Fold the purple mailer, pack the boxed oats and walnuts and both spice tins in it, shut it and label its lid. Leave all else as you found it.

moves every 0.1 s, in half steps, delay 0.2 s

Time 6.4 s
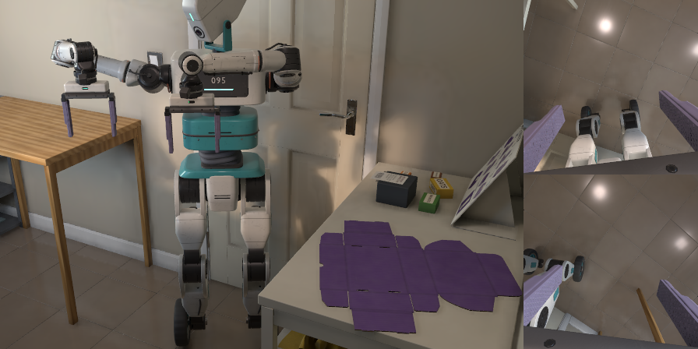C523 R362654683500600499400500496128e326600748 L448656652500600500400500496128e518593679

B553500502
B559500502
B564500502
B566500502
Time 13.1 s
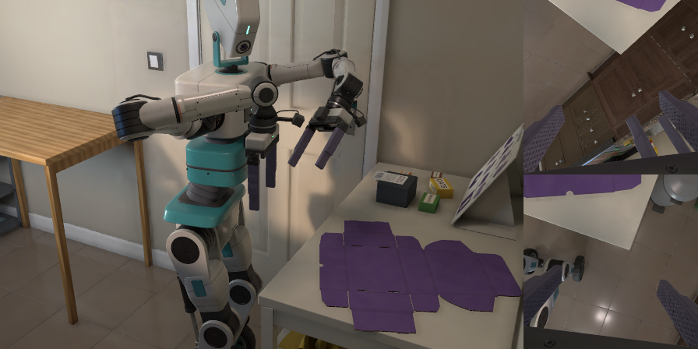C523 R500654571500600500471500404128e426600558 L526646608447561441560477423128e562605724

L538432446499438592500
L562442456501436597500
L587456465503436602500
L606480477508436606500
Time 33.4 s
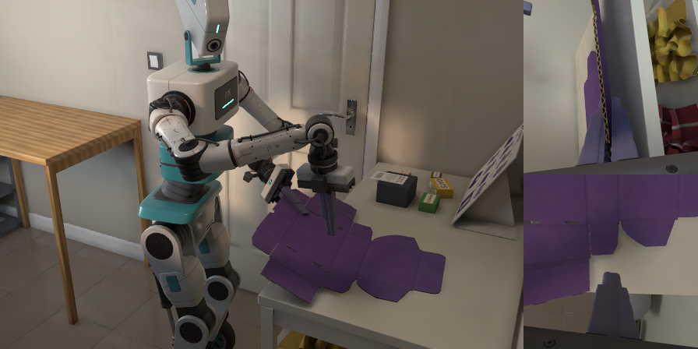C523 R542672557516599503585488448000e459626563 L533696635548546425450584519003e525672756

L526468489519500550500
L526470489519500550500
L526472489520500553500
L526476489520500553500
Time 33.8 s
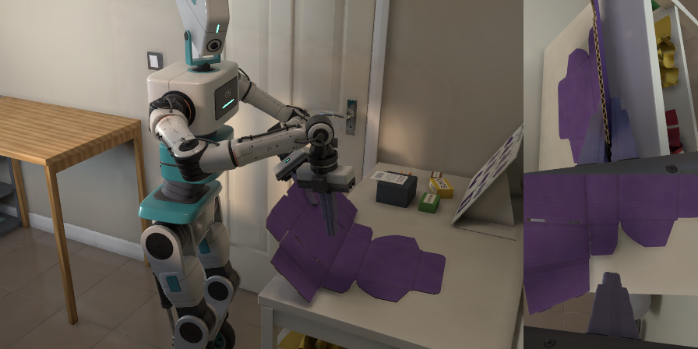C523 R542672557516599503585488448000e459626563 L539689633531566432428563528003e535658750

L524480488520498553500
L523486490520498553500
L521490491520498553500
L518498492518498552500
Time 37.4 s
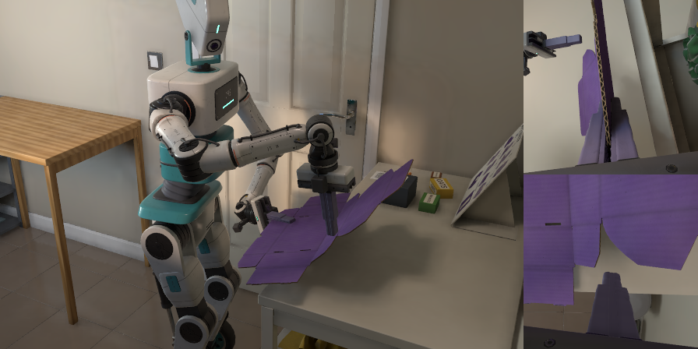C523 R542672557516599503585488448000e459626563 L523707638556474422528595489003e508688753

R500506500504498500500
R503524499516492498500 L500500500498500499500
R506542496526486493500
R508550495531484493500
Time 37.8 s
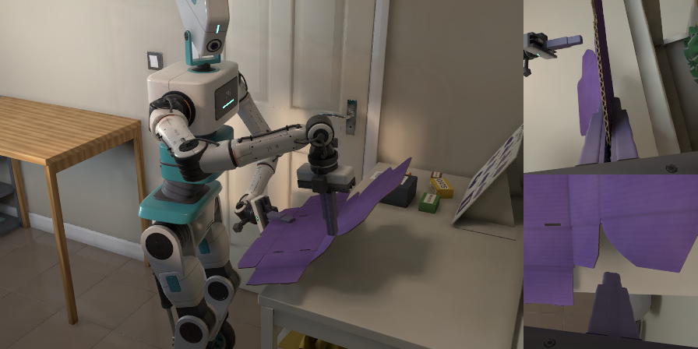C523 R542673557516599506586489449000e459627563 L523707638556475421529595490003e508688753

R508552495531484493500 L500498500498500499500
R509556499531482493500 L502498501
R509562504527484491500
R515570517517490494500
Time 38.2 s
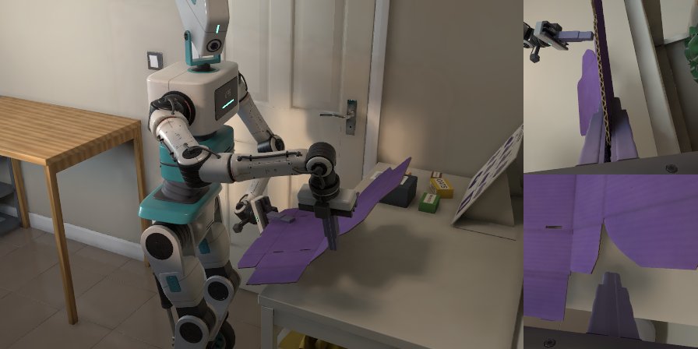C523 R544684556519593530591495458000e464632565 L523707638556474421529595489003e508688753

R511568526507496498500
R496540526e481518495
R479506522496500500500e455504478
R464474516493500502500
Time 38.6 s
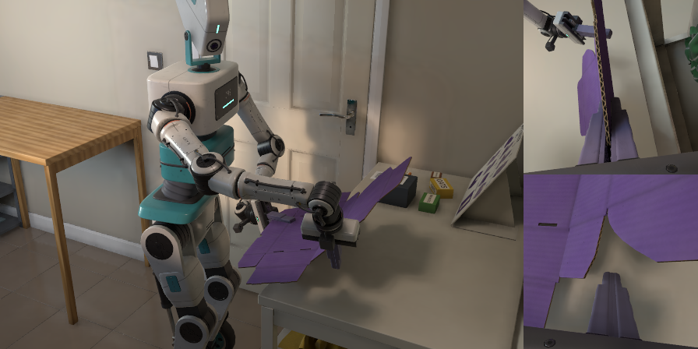C523 R546698561519589542593497464000e466638567 L523707638556474421529595489003e508688753

R458454514492500503500
R460446521492500503500
R465446529490502505500
R473454543487500506500
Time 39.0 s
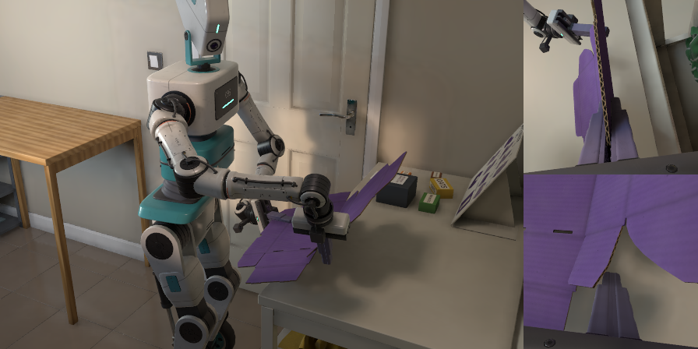C523 R538692564518591537593496464000e454635562 L523706638556473421529595488003e508688753

R482462553487500506500
R494472560486500508500
R508482563484500507500
R523494563484500507500
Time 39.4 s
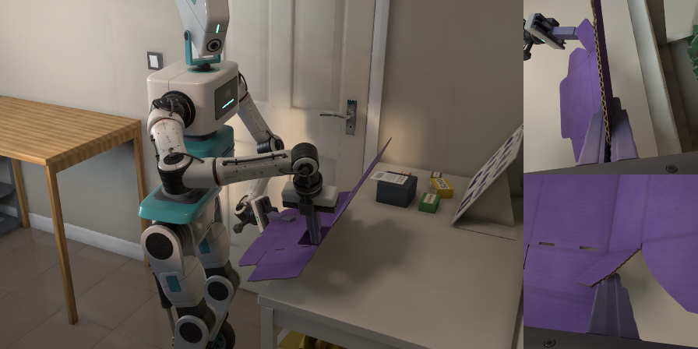C523 R533683574515595527593496464000e450632560 L523706638557472422529595487003e507688752

R537506555487500506500e556494517
R547522544494500504500e556504522 L499500497
R549530530e551510522
R528522515e529506513
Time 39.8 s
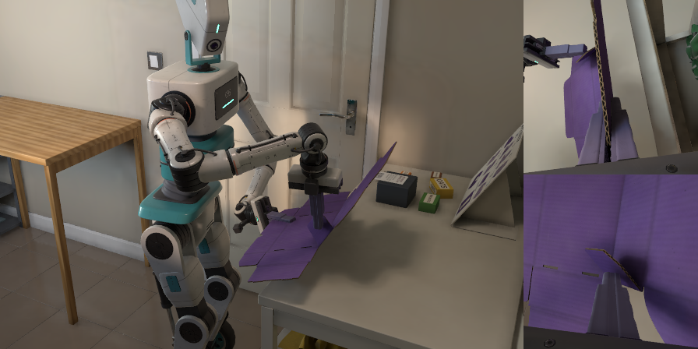C523 R540683587510598516593496464000e461632564 L523707638557474422528595489003e507688752

R503502499e500500500
R469480481
R446468462503500497500
R450468442513500494500
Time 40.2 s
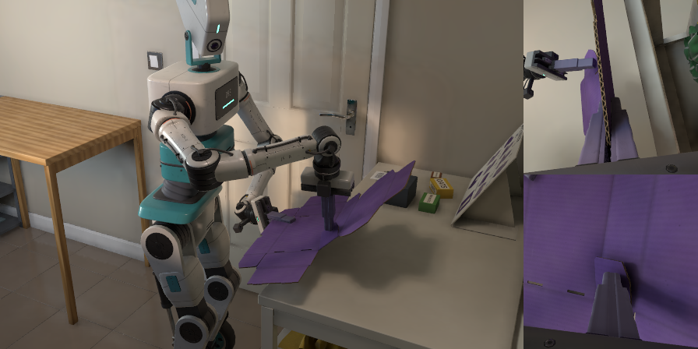C523 R543685588510598517593497464000e462632564 L523707638556474421528595489003e508688753

R464476432519498495500 L503500499500500500500
R482474431517498494500 L513510494503500508500
R493464435513500494500 L524518492504500517500
R494454444506500496500 L535526488508500524500
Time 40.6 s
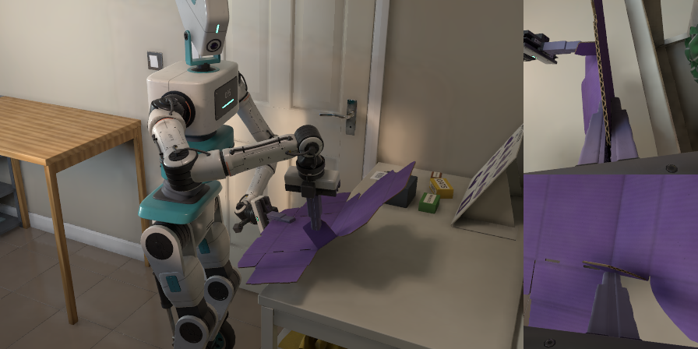C523 R533678576514595527593497464000e451631560 L524707638556475421528596490003e508687753

R487454456496500499500 L536532486511500528500
R474472473481502499500 L524528492508500523500
R462490487468502500500 L509520499505500515500
R455500495463502501500 L500514500504498512500
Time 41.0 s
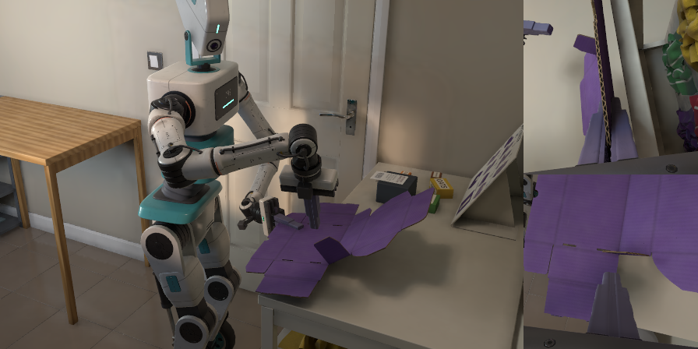C523 R530669564517595525593493464000e448628559 L531714635560493420507600497003e510686754

R460504497470504501500 L498512499505500510517
R477504500482502502500
hold
L500502500500500500500
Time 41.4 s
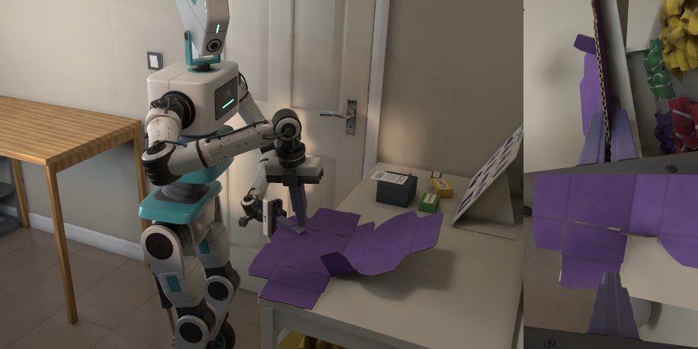C523 R522669563517599503592486464000e440626558 L531716635560500420500600500003e510686755

hold
hold
L493500502
L472500506500502500500
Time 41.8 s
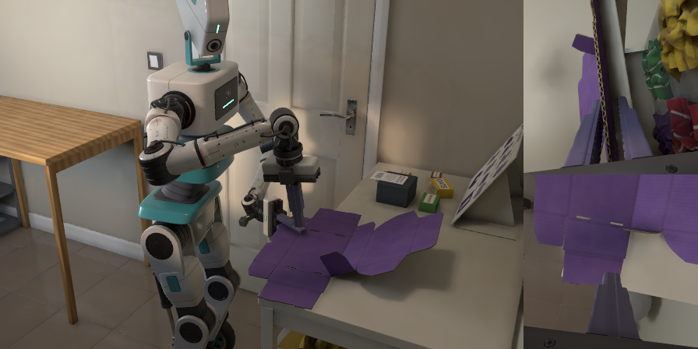C523 R522669563516599503592486464000e440626558 L531716635560500420500600500020e510686755

L450500513500506500500
L440500515500508500500e490504513
L445500515500506500500e492504510
L467500507
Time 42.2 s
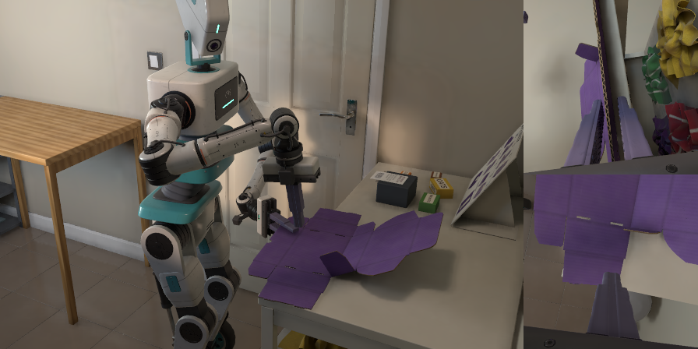C523 R522669563516599503592486464000e440626558 L520716638557500418500600500020e508687758

hold
hold
L500500500500500500480
hold
hold
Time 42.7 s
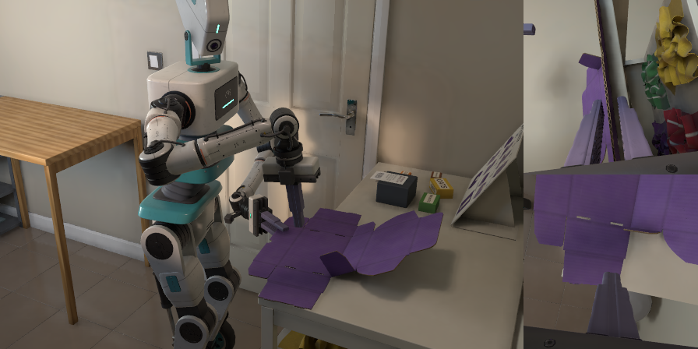C523 R522669563516599503592486464000e440626558 L517716638556500417500600500020e507688758

hold
hold
hold
hold
hold
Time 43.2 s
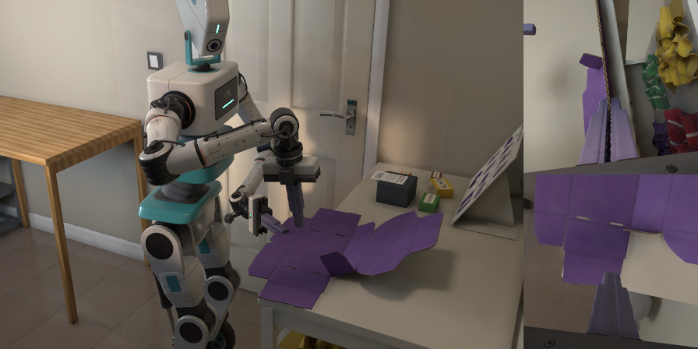C523 R522669563516599503592486464000e440626558 L517716638556500417500600500003e507688758

L504492500510500523500
L507484498520500548500e525480525
L507482498520500553500e535472514
L505484498519500550500e541470499
L505486498521500551500
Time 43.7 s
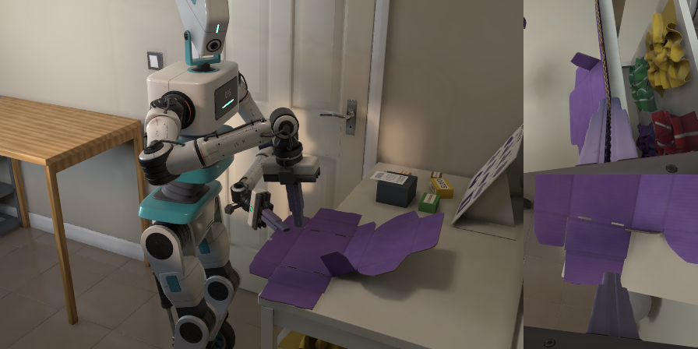C523 R522669563516599503592486464000e440626558 L518714638554520418478597509003e511684761

L505488498520500553500
L505490498522500554500
L506490496522500554500
L506492496522500554500
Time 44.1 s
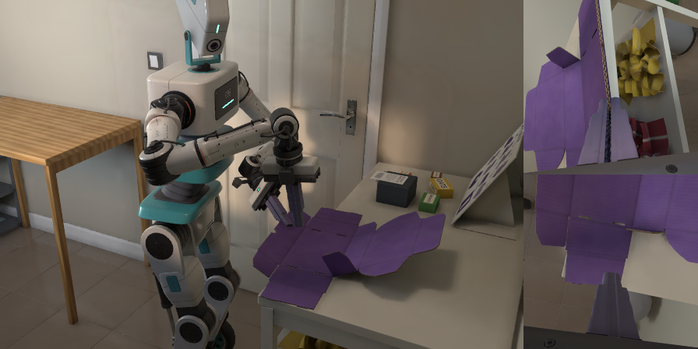C523 R522669563516599503592486464000e440626558 L520710637541549423445581522003e522676758

L505494498522500554500
L503494497522500554500
L503498497524498554500
L501500498523498556500
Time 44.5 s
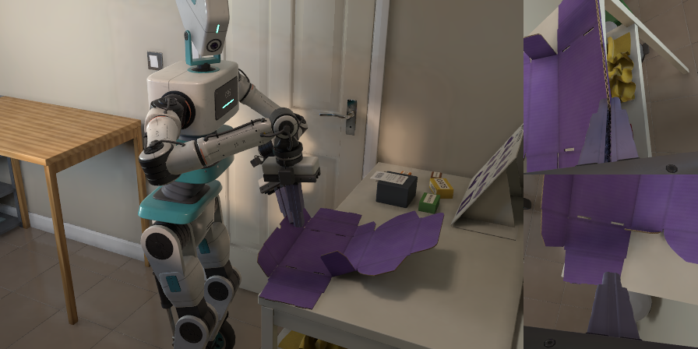C523 R522669563516599503592486464000e440626558 L522706636513574434418545534003e532664753

L500502500525498557500
L497506501524498559500
L495508502524498559500
L492512503524498559500
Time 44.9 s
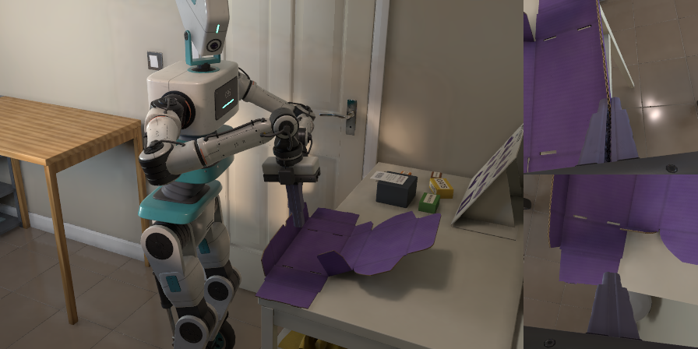C523 R522669563516599503592486464000e440626558 L523705636485583446408508538003e536657746

L490514505524498559500
L484518507525498557500
L479518509523498556500
L474520511523498556500
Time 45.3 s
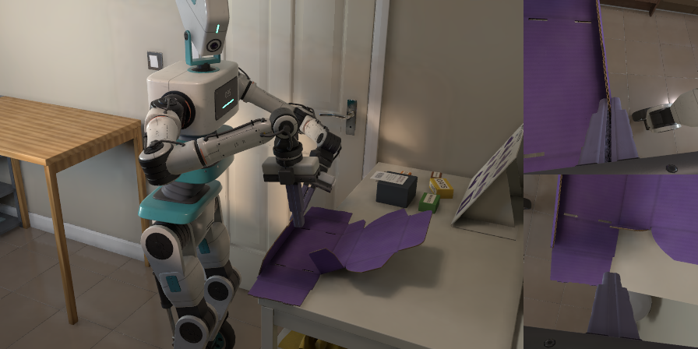C523 R522669563516599503592486464000e440626558 L522706636450577460414462535003e534657734

L472520511523498552500
L483516506514498531500
L492508503503500508500
L505500504495500481500
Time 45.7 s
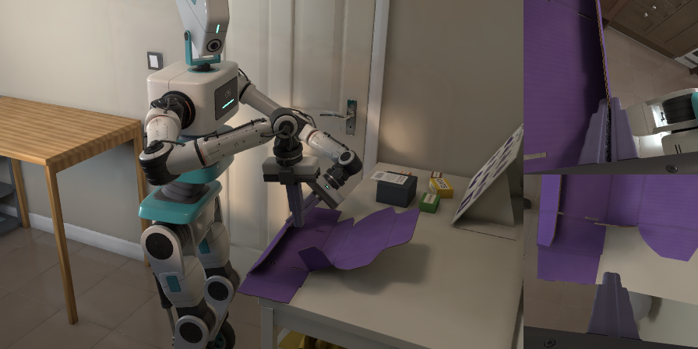C523 R522669563516599503592486464000e440626558 L518708638424557469436428525003e529658721

L514494501487500463500e528496567
L521488502484500453500e530488572
L522482500482500452500
L522476498482498452500
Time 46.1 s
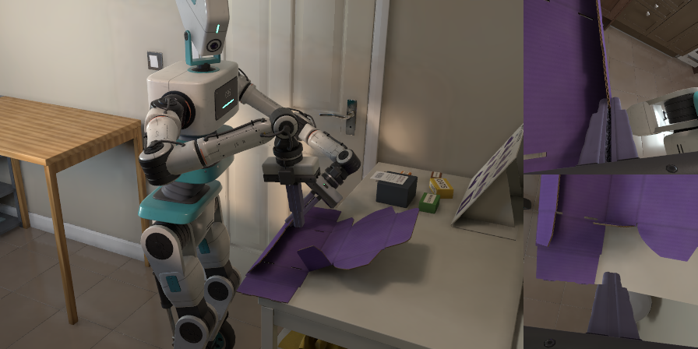C523 R522669563516599503592486464000e440626558 L520707638436568465423443530003e533657732

L527470497484498453500
L534462496484500453500
L540454492484502453500
L546446486484502457500
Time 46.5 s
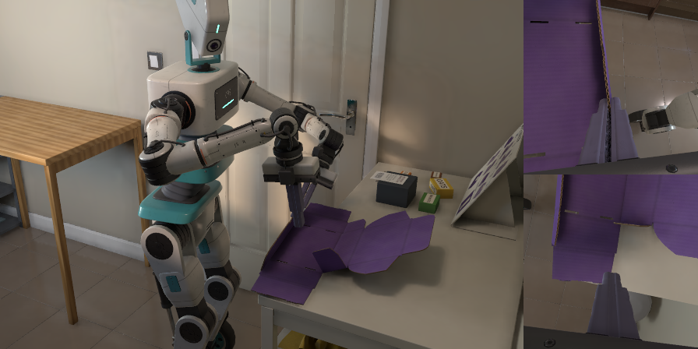C523 R522669563516599503592486464000e440626558 L526700637468582452408484535003e537653743

L550444483486500464500
L533464487493500480500
L510488495498500493500
hold
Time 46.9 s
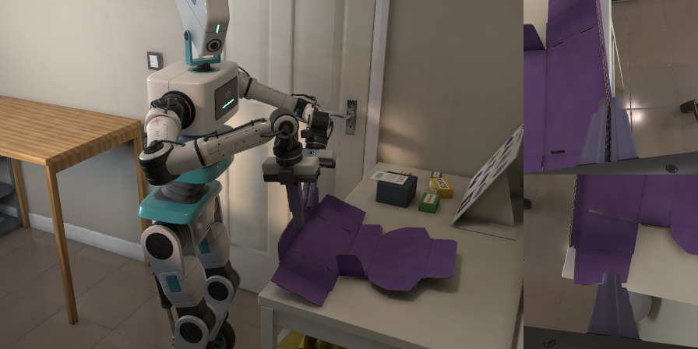C523 R522669563516599503592486464000e440626558 L535689634489582444407511536003e540647746

hold
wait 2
L502502501
hold
hold
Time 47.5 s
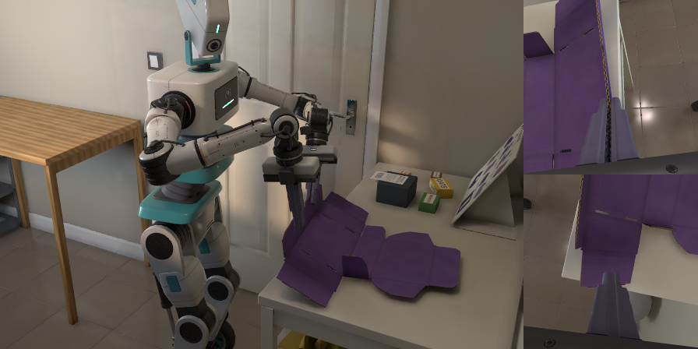C523 R522669563516599503592486464000e440626558 L535689634489582444407512536003e540647746

L500502500
hold
R496502505 L500502500503498499500
R472510532501500498500
R446520561500500496500 L500500500
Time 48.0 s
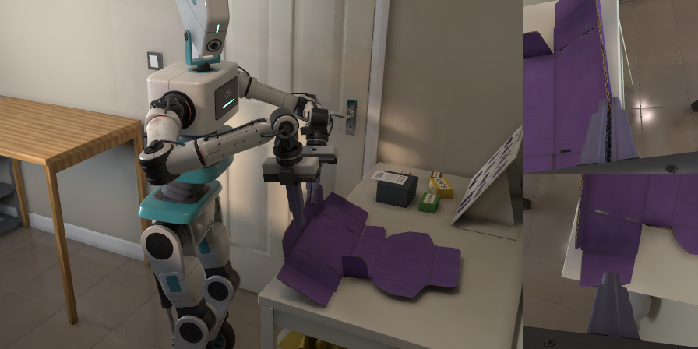C523 R522669564516599503592486464000e440626558 L535689634489582444407512536003e540647746

R437526574500500496500
R441532574501500496500
R465554553
R494572528
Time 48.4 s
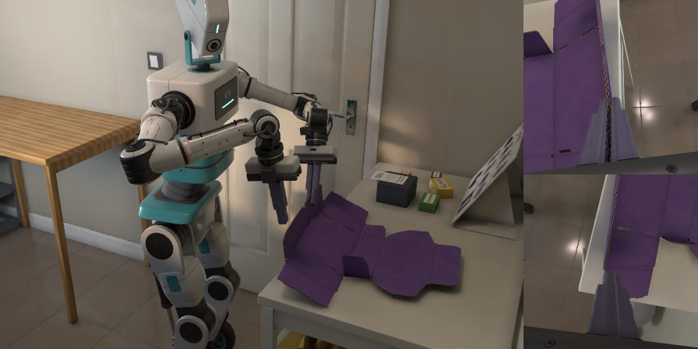C523 R509676580520598502592482464000e426625557 L535689634490583445407512535003e540647745

R519568505
R538550491
R554522487e546512498
R564500490501500498500
